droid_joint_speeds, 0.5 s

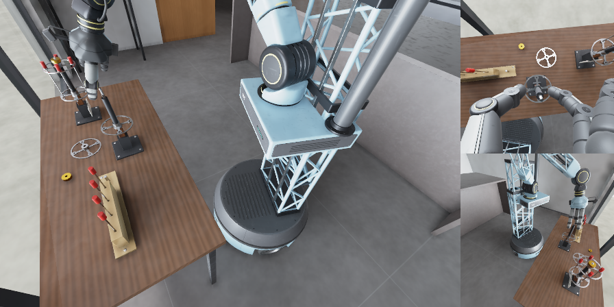R joints 70 41 81 119 119 -45 -55, 679 -71 1040, 36 3 -93, 14 -99 2, 42, tips 0 -34 176, 30 123 159, 0 31 178, -30 121 160. Torso joints 472. Base. Camera 396 605 1422, -18 -64 -75, -98 22 5

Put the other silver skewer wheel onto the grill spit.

[-0.57, 0.33, -0.32, -0.49, -0.15, -0.35, 0.40, 0.73, 0.000, 0.000, 0.000, 0.000, 0.000, 0.000, 0.000, 0.000, 0.000, 0.000, 0.000, 0.000, 0.000, 0.000, 0.000, 0.000]
